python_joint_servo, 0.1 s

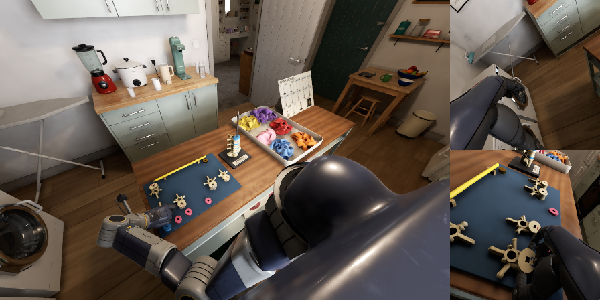R joints -66 43 49 54 -70 -97 132, 475 -20 865, 29 -5 -96, -16 -99 0, 23, tips 16 20 107, 16 74 107, 6 43 69, -9 40 61, -20 39 55. L joints 66 91 -49 93 77 -97 22, 494 349 1273, 0 0 -100, -100 0 0, 96, tips 15 12 123, 21 -106 124, 4 -106 125, -13 -107 122, -28 -104 102. Torso joints 671. Base. Head -40 45. Camera 94 -51 1537, 54 -46 -70, -64 -76 0
right.servo_j([-1.144, 0.745, 0.859, 0.944, -1.217, -1.685, 2.297])
right.gripper.move(0.023)
right.move_thumb(0.016, 0.020, 0.107)
right.move_index(0.016, 0.074, 0.107)
right.move_middle(0.006, 0.043, 0.069)
right.move_ring(-0.009, 0.040, 0.061)
right.move_little(-0.020, 0.039, 0.055)
left.servo_j([1.147, 1.591, -0.855, 1.616, 1.343, -1.696, 0.376])
left.gripper.move(0.096)
left.move_thumb(0.015, 0.012, 0.123)
left.move_index(0.021, -0.106, 0.124)
left.move_middle(0.004, -0.106, 0.125)
left.move_ring(-0.013, -0.107, 0.122)
left.move_little(-0.028, -0.104, 0.102)
torso.move(0.671)
base.move(0.000, 0.000, 0.000)
head.move(-0.700, 0.779)

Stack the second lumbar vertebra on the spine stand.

right.servo_j([-1.151, 0.749, 0.855, 0.969, -1.219, -1.703, 2.278])
right.gripper.move(0.009)
right.move_thumb(0.017, 0.028, 0.105)
right.move_index(0.017, 0.067, 0.105)
right.move_middle(0.006, 0.043, 0.067)
right.move_ring(-0.009, 0.040, 0.059)
right.move_little(-0.020, 0.039, 0.054)
head.move(-0.699, 0.779)
